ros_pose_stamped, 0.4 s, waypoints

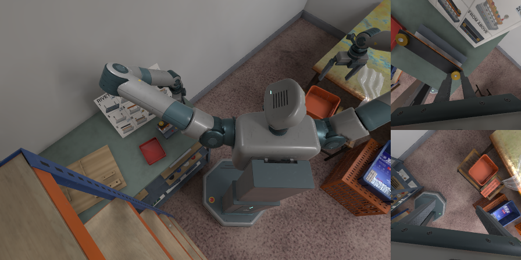R 452 -415 313, 0 0 -100, 0 -100 0, 128. L 382 402 130, 0 -14 -99, 100 -1 0, 27. Base. Camera -296 279 1253, 42 4 -91, 3 -100 -3
right_pose: {position: {x: 0.4517, y: -0.4146, z: 0.3134}, orientation: {x: -1.000, y: 0.000, z: 0.001, w: 0.001}}
right_gripper: {position: 0.1280}
left_pose: {position: {x: 0.3822, y: 0.4024, z: 0.1298}, orientation: {x: 0.708, y: 0.703, z: -0.049, w: 0.048}}
left_gripper: {position: 0.0269}
base: {forward: 0.0000, left: 0.0000, turn_left: 0.000}

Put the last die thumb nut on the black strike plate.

right_pose: {position: {x: 0.4520, y: -0.4143, z: 0.3136}, orientation: {x: -1.000, y: 0.000, z: 0.001, w: 0.000}}
left_pose: {position: {x: 0.3822, y: 0.4026, z: 0.1270}, orientation: {x: 0.709, y: 0.702, z: -0.049, w: 0.048}}
left_gripper: {position: 0.0419}
base: {forward: 0.0000, left: 0.0002, turn_left: 0.000}
